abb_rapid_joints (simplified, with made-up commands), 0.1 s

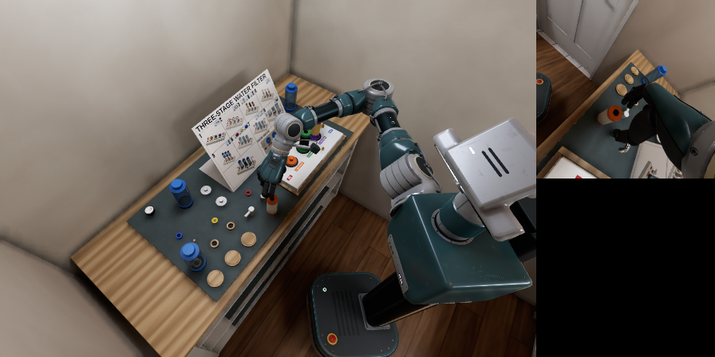R joints 119 98 -122 121 108 -59 -41, 385 -299 148, 2 -1 -100, 52 85 0, 52, tips 15 13 124, 24 80 125, 6 80 125, -10 40 66, -22 39 59. Torso joints 672. Base. Camera 429 215 954, -2 -57 -82, -100 5 0
MoveAbsJ [119.1,97.8,-121.7,121.2,107.5,-59.1,-40.9], v10, fine, tool0;
g_MoveTo 52.0;
Set_thumb [14.8,13.1,124.4];
Set_index [23.8,80.0,125.4];
Set_middle [6.5,80.2,125.3];
Set_ring [-9.8,40.4,65.9];
Set_little [-21.5,39.3,59.5];
Set_torso [671.8];
Set_base [0.0,0.0,0.0];

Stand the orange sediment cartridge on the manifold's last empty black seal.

MoveAbsJ [117.2,92.1,-124.4,118.2,112.4,-56.1,-48.3], v300, fine, tool0;
g_MoveTo 51.9;
Set_thumb [14.8,12.9,124.4];
Set_index [23.8,79.8,125.4];
Set_middle [6.7,80.0,125.3];
Set_ring [-9.8,40.4,66.1];
Set_little [-21.3,39.3,59.5];
Set_base [-0.1,-0.1,0.0];
